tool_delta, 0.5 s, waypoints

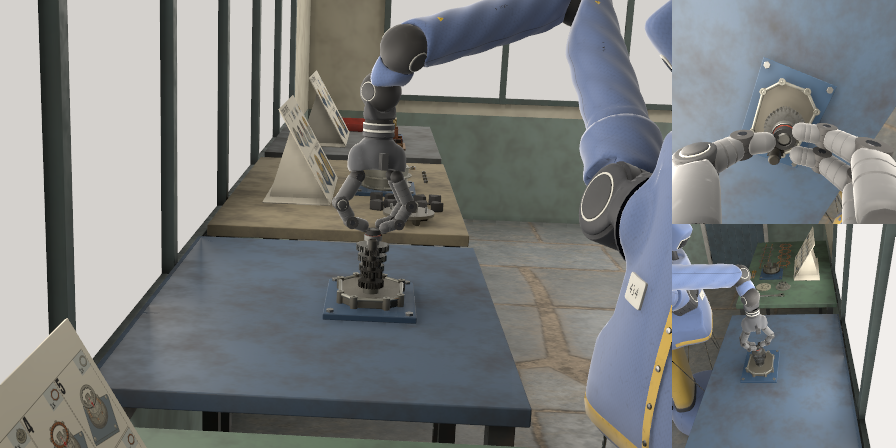R 85 428 1831, -1 100 -3, 97 2 25, 17, tips 0 -22 159, 15 19 160, -15 18 160. Base. Camera 567, 1 22 97, 100 -3 0

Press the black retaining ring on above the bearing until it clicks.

R500501513500500500485t500513493i500490495m500488494 B500500500
